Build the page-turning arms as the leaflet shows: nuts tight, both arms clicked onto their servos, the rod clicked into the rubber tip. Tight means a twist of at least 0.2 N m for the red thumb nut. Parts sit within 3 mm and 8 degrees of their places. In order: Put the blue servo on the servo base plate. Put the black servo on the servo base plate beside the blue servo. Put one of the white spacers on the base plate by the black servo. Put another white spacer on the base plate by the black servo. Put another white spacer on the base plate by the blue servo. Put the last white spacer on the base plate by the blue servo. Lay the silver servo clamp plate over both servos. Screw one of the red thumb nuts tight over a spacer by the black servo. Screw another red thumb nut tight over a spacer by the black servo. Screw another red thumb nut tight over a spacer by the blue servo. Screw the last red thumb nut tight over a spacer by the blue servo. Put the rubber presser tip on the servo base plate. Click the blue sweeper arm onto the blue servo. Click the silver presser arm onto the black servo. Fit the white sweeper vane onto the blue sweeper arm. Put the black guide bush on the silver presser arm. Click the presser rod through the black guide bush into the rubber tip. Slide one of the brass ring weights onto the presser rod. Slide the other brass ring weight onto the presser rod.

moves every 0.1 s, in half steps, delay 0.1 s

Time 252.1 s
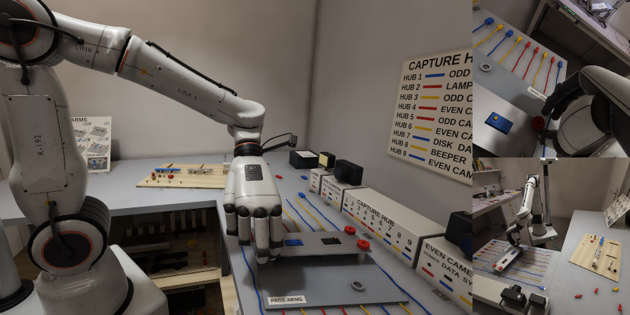C515 R515577354503600501507500400025t519542676i534586677m509591678r486557594l470555584e419475347

R550498499t505503500i500503501
R536498518t506507500
R512498542i500501500
R479500532t500501500
R452502507m500499500
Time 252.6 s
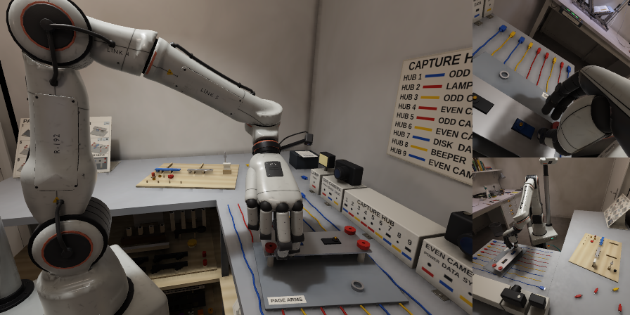C515 R525577359503600500507499400025t523544677i534590678m509591678r486557594l470555584e428475351

R432504497
R435502496t499499500m499491498
R465502476i499494499
R504500457i498492498m500499500
R532498472i499497499m500501500
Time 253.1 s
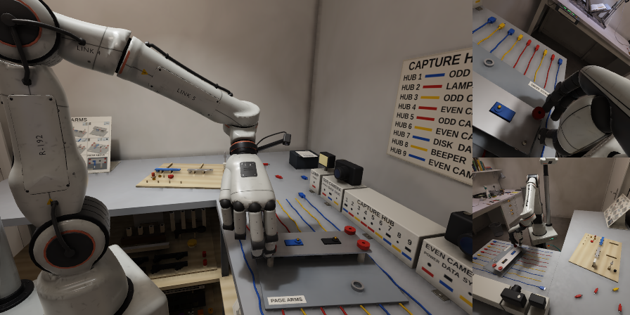C515 R512577358504600500507499400026t522543677i534592679m509589678r486557594l470555584e417475346

R541498499i500500499m500502500
R549498505i501501500m500501500
R550498499t505504499
R536498518t505507499i500501501
R512498542
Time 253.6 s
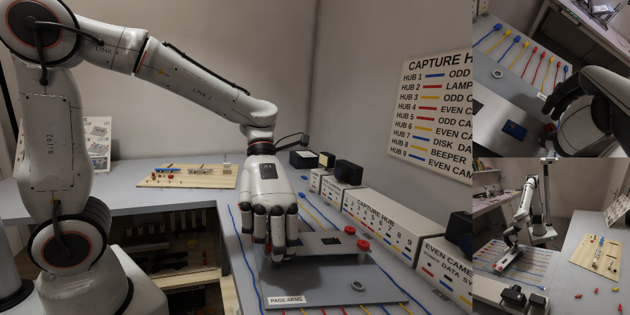C515 R523577355503600500507500400029t521540677i534590678m509590678r486557594l470555584e425475349

R478500534t500501500
R449502508t499499500
R432504497
R435502496m499491497
R465502476i499494498
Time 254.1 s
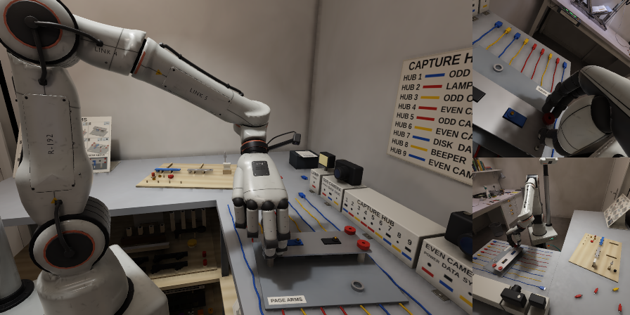C515 R517577360504600499507499400029t522543677i535596679m509593679r486557594l470555584e422475348

R504500457i498492498m500499500
R532498473m500501500
R541498499i500500501
R550498503i501501500m500501500
R550496499
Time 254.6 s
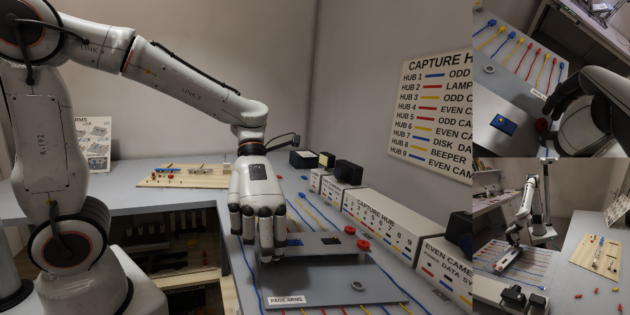C515 R518577355503600500507500400028t518540677i533589678m509589677r486557594l470555584e421475347

R536498518t505506499
R512498542
R479500532t500501500
R449502508t499500500
R431504498m499494499
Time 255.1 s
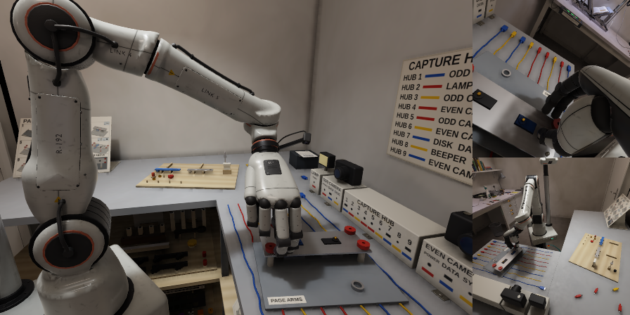C515 R524576361504600499507499400028t523543676i534590678m509596679r486557594l470555584e427475351

R435502496t499499500m499491498
R465502476i498494499
R504500457i498491499m501500500
R531498471i499497500
R541498499m500501500
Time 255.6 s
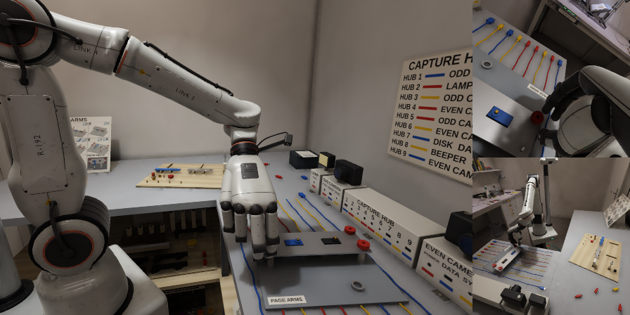C515 R515577354504600500507500400026t521542676i534589678m509589678r486557594l470555584e419475346

R549498505i500501500
R547498497t505504500
R510500503t505506499
R471500517t503505499
R469498516t500501500
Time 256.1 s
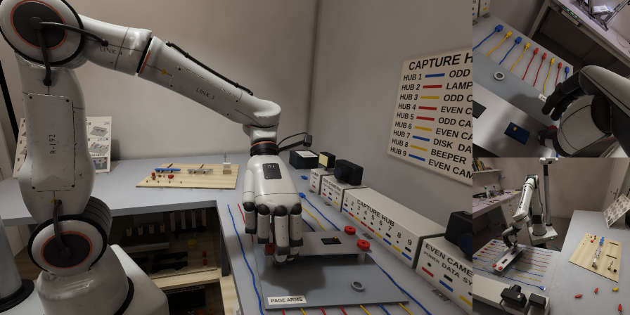C515 R523577355502600500507500400026t522542677i534590678m509590678r486557594l470555584e425475349

Rt498501500
R498500499t498499500
hold
R503500499
R515498501
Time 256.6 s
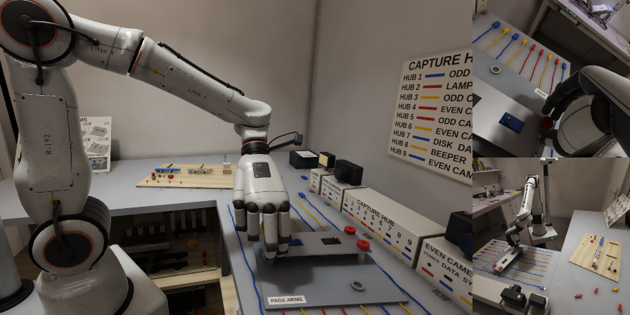C515 R519577357504600500507500400026t521543676i534590678m509590678r486557594l470555584e422475348

R528498503
R528498515
R519500523
R487500516
R453502503
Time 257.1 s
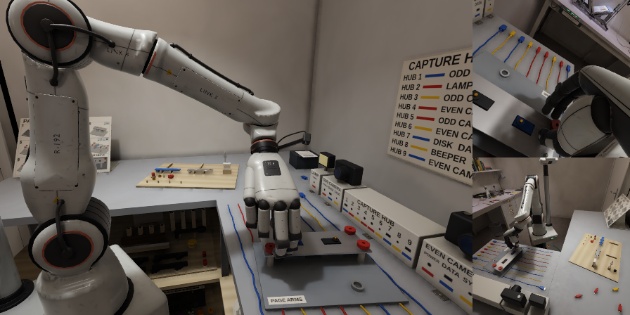C515 R525577360503600500507499400028t521543676i534590678m509593679r486557594l470555584e428475351

R433502499m499493498
R435502496m499490497
R465502476
R503500459i498491498m500501500
R532498473i500497499
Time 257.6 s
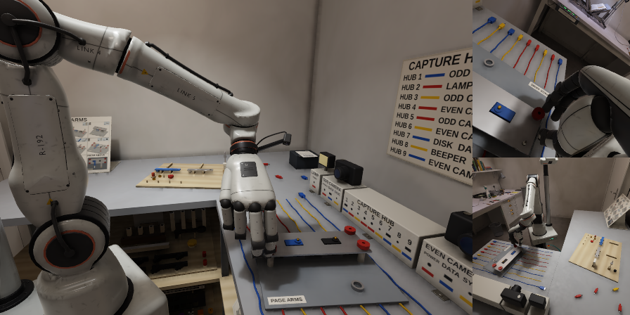C515 R513577358504600500507499400026t521543676i534592678m509588677r486557594l470555584e418475346

R541498499i500501500
R548498502i500501500
R550498499t505504500
R536498518t505507499
R510500541
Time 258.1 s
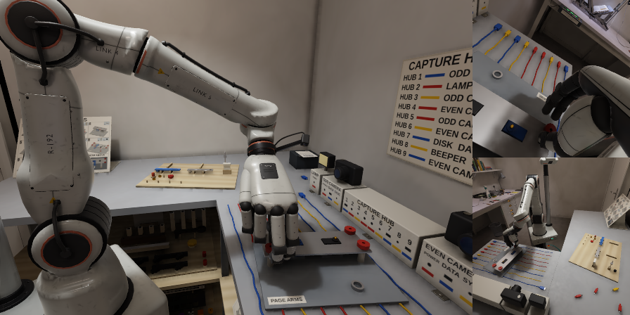C515 R525577355503600500507500400027t521542677i533590678m509590677r486557594l470555584e427475350

R476500533t500501500
R451500508t499499500
R431504498
R435502496t499499500m499491498
R464504475
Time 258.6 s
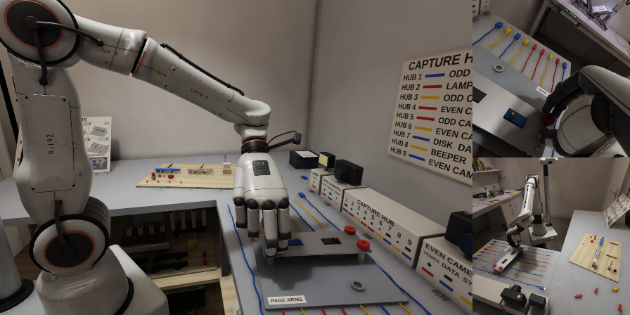C515 R516577360504600499507499400030t522543676i535597679m509591678r486557594l470555584e419475347

R503502459i499492499m500499500
R532498473m501501500
R541496499i500500501
R547498504i500501500m500501500
R550498499t505504500
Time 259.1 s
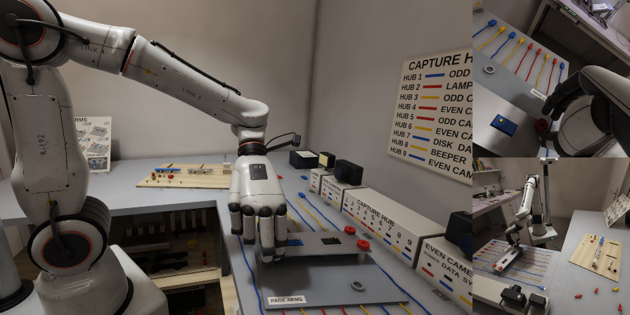C515 R518577355503600500507500400029t517539677i534589678m509589678r486557594l470555584e421475348

R536498518t506507499
R512498542
R478500534t500501500
R451502508t499499500
R431504498m499493498
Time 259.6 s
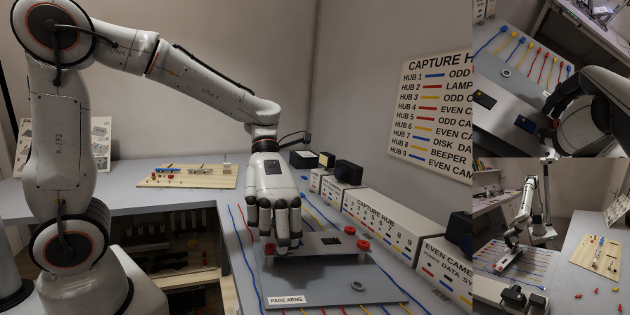C515 R524576361503600499507499400028t523544676i534590678m510596679r486557594l470555584e427475351

R433502495t499499500m499490497
R462502474m500494499
R503500459i498491498m500499500
R531500475i499497499m500502500
R541498499i499500500m500502500
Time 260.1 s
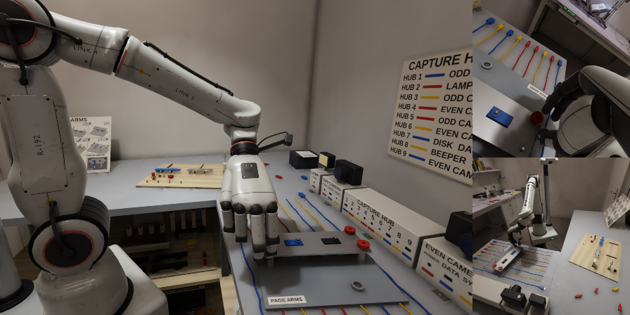C515 R515577354504600500507500400025t521543676i533589678m509588677r486557594l470555584e419475347

R548498502i500501500
R550498494t505504500
R531498491t504506499
R509498496
Rt500501500
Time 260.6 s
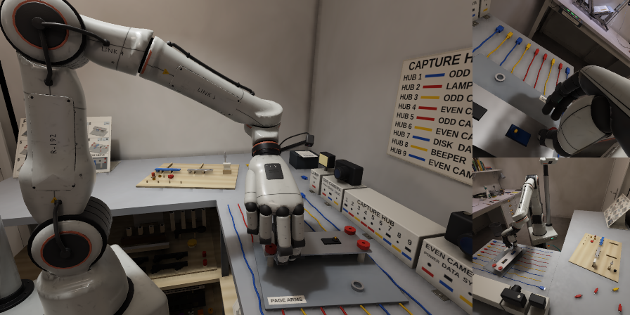C515 R525577354503600500507500400026t522543677i533590678m509590677r486557594l470555584e427475350

Rt499499500
hold
hold
R502500526
R501500550
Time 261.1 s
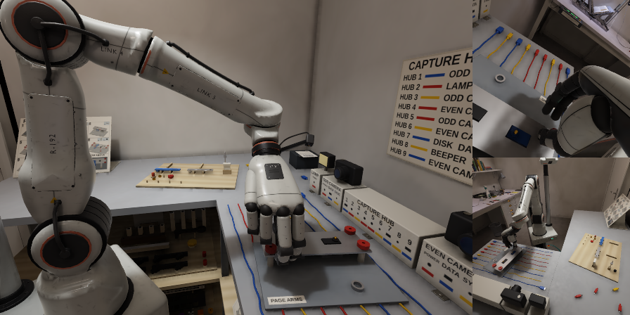C515 R525577355503600500507500400026t522543676i533590678m509590677r486557594l470555584e426475350

R479500536
R451502508
R430504496m499494499
R433502495m499490497
R465502476
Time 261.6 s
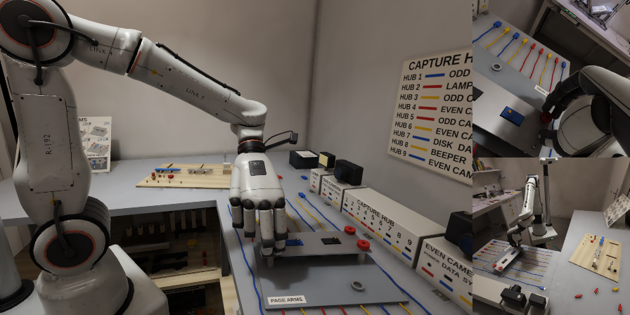C515 R516577360505600499507499400030t522543676i535597679m509591678r486557594l470555584e422475348

R505500460i499491499m500499500
R532500473i500497500m500501501
R541498499i500500501
R548498502i500501500m500501500
R550498499t505504500
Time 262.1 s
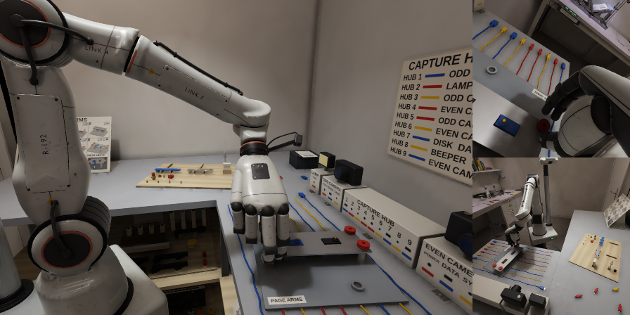C515 R519577356503600500507500400030t518539677i534589679m509589678r486557594l470555584e421475348

R533498519t504506500
R510498541t501503500
R479500532
R451502508t499499500
R431504498m499494499
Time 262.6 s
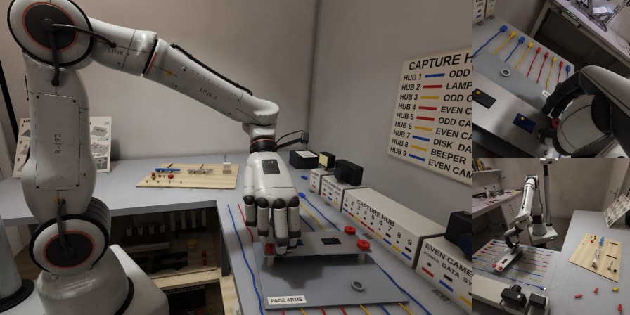C515 R523576361504600499507499400029t522544677i534590678m510598680r486557594l470555584e428475351

R433502495m499490497
R464502475m500494498
R503500459i498491498m500499500
R532498473m500501501
R541498499i500499500
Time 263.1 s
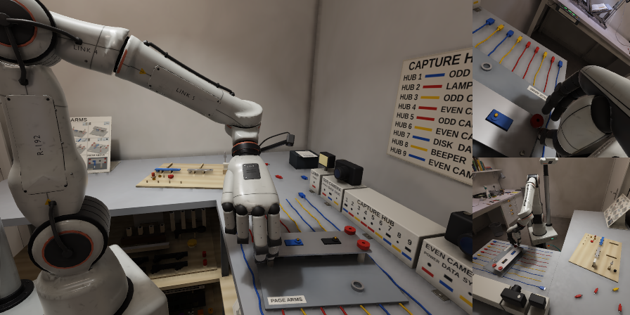C515 R515577355504600500507500400025t521543677i533589678m509589678r486557594l470555584e417475346

R548498502i500501500m500501500
R550498499
R534498517t504506499
R510498541t502503499
R478500534t500501500
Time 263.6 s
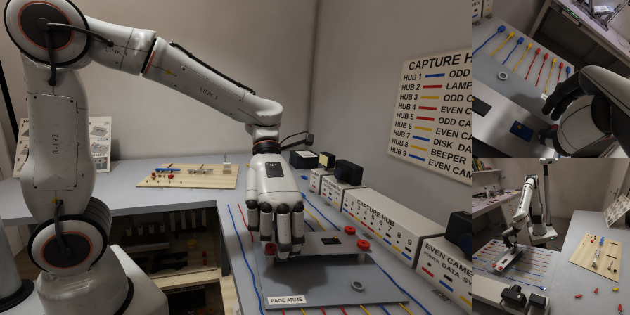C515 R525576358503600500507500400025t522543677i533590678m509590678r486557594l470555584e427475350

R451502508t499499500
R431504498
R433504495m498490497
R464504475m499494498
R503502459i498491498m500499499
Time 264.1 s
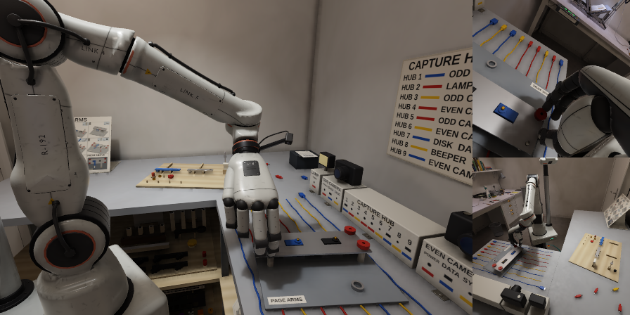C515 R513577359504600500507499400028t521543676i534595679m508589678r486557594l470555584e419475347

R530498473m501501500
R541498499i501500500
R548496502i501501501m500501501
R547498497t505504500
R509500505t504506499
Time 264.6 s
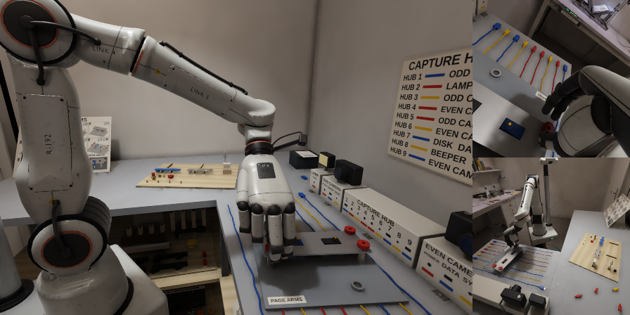C515 R522576355503600500507500400030t520539677i534590678m509590678r486557594l470555584e423475349

R471500517
R469498516t499500500
R487500504
hold
hold
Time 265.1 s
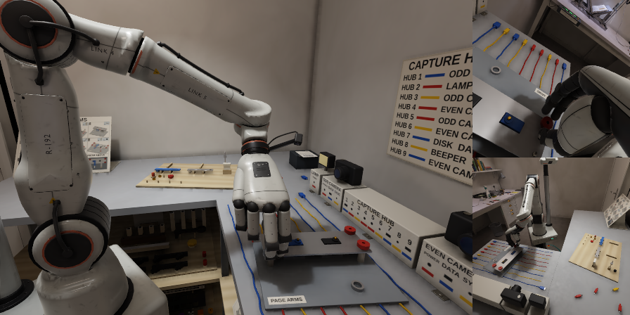C515 R519577357504600500507499400026t521543677i534590678m509590678r486557594l470555584e423475348

R499504502t500501500m500499500
R498508504
R499506502
R500504500
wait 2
Rt500504501i500494500m500495500
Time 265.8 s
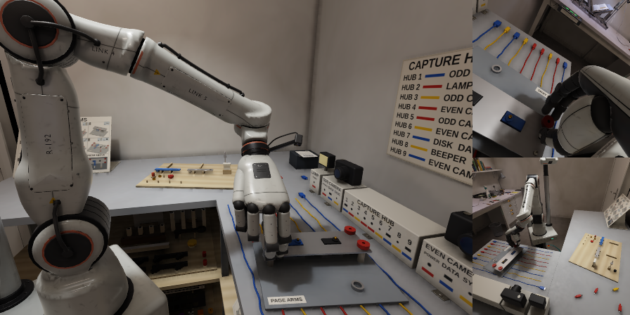C515 R519577358504600500507500400024t521545676i534590678m509589678r486557594l470555584e423475348

hold
Rt500505500i500493500m500500499
Rt500508499i499498499m500500499
Rt500508499i499499499
Rt501503499i499496499
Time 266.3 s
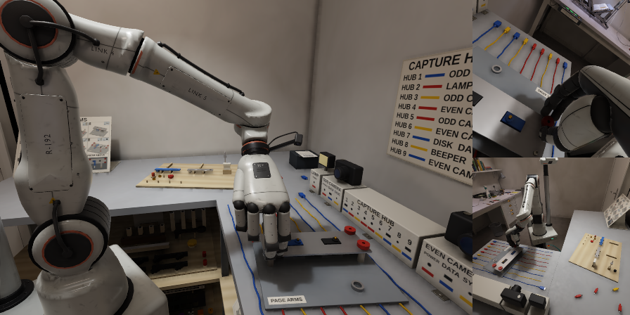C515 R519577358504600501507500400018t521548678i534585679m509589678r486557594l470555584e423475348

Rt502513495i499489497m500493497r500500498l501500498
Rt503525491i497484495m499487495r500500496l501500496
Rt504533487i496481493m499484493r500500496
Rr500500496l501501496
Rm500486494r500500496l501501496
Rr500501496
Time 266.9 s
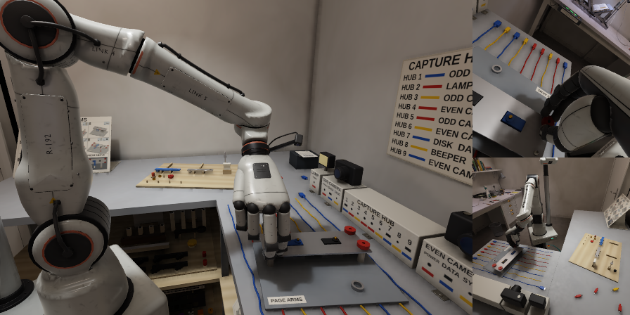C515 R519577358504600500507500400014t521550676i534583678m508586677r486557589l470556580e423475348

Rr500501496l500501497
hold
Rt503532488r500501496l500501497
R498504499500520500500
R498504499502558501500r499501497l500501498
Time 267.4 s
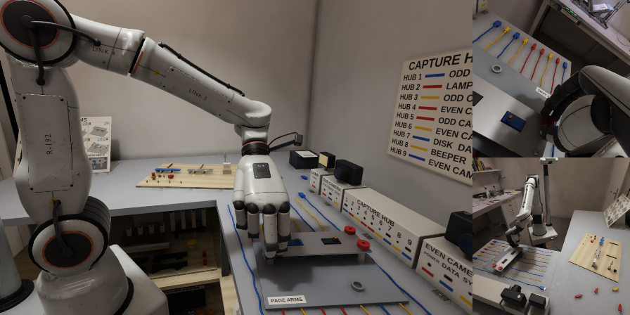C515 R519577358504600500507500400014t521550676i534583678m509587677r486558583l470558575e423475349

R498502499502562501500
R497502501501534503500t506531488r499502498l500501499
hold
Rt510531488i497485494r500502499
R495502502500502500500
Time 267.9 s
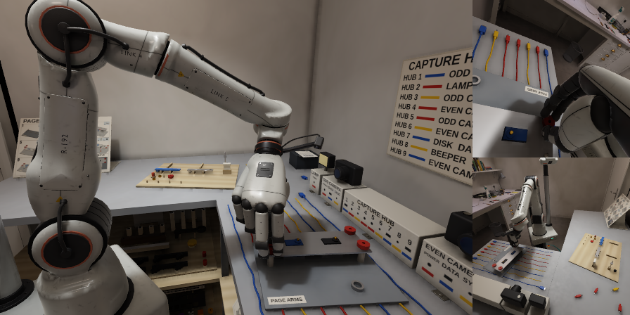C515 R520578358504600500473501404012t516551676i534581678m509587678r485560580l469559572e433476353

hold
R496502500
R496502500502522501500t511531488i496485494m499485493
R496502500502558501500
R496502500502564501500
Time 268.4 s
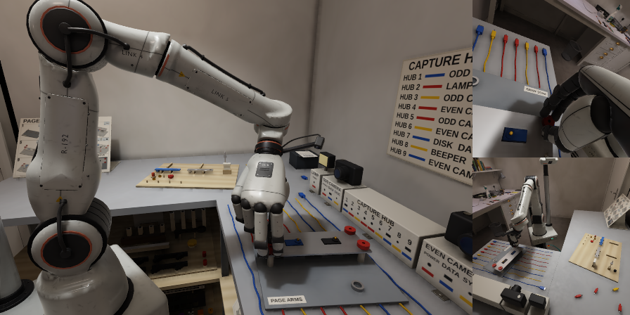C515 R520578358504600500467501406012t517551676i535581678m509587677r486561579l469559572e434476353

R496502500502534501500
R495502502502510501500
Rt512531488i495484494
hold
R495502502502524501500
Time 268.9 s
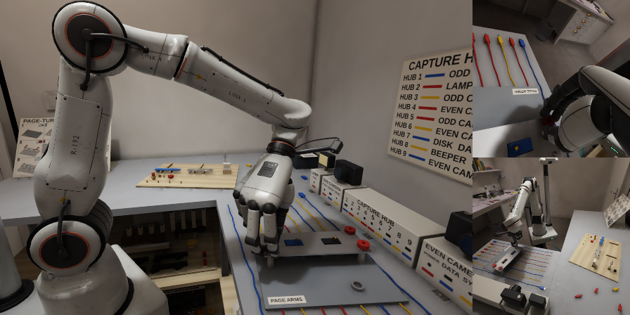C515 R520578358504600500442502419012t518551676i535581678m509587677r486561579l469559572e440478355

R495500502504560502500
R496500503504564502500
R495500504502534501500
R494500504502510501500
Rt512531488i495483493
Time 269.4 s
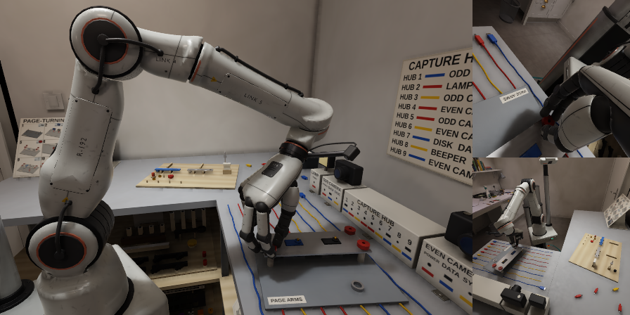C515 R520578357504600499418503443012t518551676i535582678m509586677r486561579l469559572e447479355

hold
R495500506502524501500
R495500506503560499500t513532488m499486494
R495500506504564500500
R495500506504536502500
